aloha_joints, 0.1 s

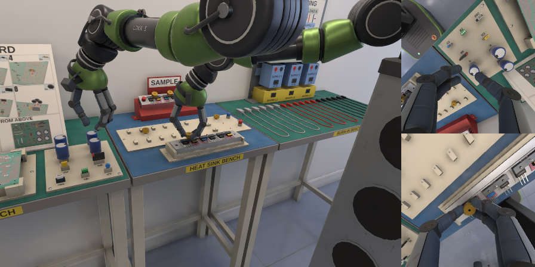R joints -46 4 73 10 -38 165, 394 115 57, 0 -1 -100, -57 -82 1, 12, tips 0 -15 145, 12 14 147, -12 14 147. L joints 17 -10 97 -22 -53 -144, 432 365 113, 0 0 -100, 70 71 0, 24, tips 0 21 146, 12 -20 147, -12 -20 146. Torso joints 829. Base. Camera -219 439 392, 77 -46 -43, -48 -87 7
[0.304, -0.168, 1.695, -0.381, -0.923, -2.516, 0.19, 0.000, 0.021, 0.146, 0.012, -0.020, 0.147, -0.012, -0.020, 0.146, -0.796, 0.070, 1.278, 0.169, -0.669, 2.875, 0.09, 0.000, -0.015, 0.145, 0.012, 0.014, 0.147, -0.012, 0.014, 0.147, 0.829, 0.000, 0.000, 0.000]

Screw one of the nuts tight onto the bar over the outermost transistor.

[0.304, -0.168, 1.695, -0.381, -0.923, -2.516, 0.19, 0.000, 0.021, 0.146, 0.012, -0.020, 0.147, -0.012, -0.020, 0.146, -0.792, 0.071, 1.278, 0.191, -0.675, 2.842, 0.00, 0.000, -0.014, 0.145, 0.012, 0.013, 0.147, -0.012, 0.013, 0.147, 0.829, 0.000, 0.000, 0.000]
